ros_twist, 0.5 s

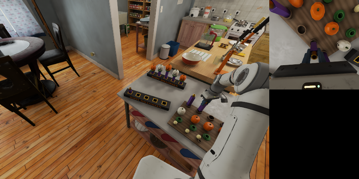R 662 -52 118, 0 0 -100, -63 78 0, 23. Base. Camera -4 188 745, 63 33 -71, 46 -89 0

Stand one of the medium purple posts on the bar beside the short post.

twist: {linear: {x: -0.014, y: 0.084, z: 0.198}, angular: {x: 0.00, y: 0.00, z: -0.05}}
gripper: {position: 0.000}
cmd_vel: {linear: {x: 0.000, y: 0.000}, angular: {z: 0.000}}
